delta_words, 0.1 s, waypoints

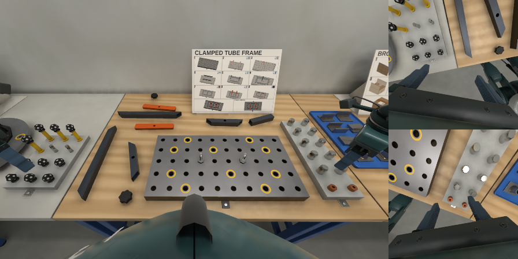R 432 362 248, 0 100 -1, 80 0 61, 68. L -431 298 209, 0 100 0, 90 0 -44, 110. Base. Head 0 45. Camera 1351, 0 71 71, 100 0 0

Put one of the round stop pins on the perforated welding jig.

R right 3 down 47 away 21 tipaway 1 ccw 4 close 26 L right 1 tipaway 0 B500499500 E499500
